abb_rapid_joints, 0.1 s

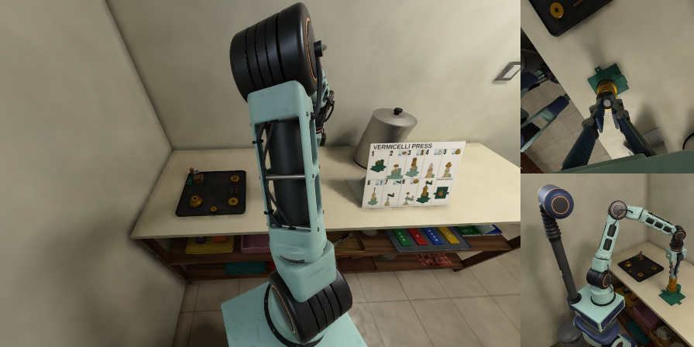R joints -5 28 -49 105 25 58 69, 418 -257 1004, 1 0 -100, 83 -55 1, 15. Torso joints 358. Base. Head -22 45. Camera -5 104 1497, 66 -27 -71, -38 -93 0
MoveAbsJ [-5.1,28.0,-49.5,104.9,25.2,58.1,68.9], vmax, fine, tool0;
g_MoveTo 14.6;
Set_torso [358.4];
Set_base [0.0,0.0,0.0];
Set_head [-22.0,44.9];

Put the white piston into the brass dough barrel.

MoveAbsJ [-5.0,28.2,-49.4,104.7,25.3,58.2,68.9], vmax, fine, tool0;
g_MoveTo 29.8;
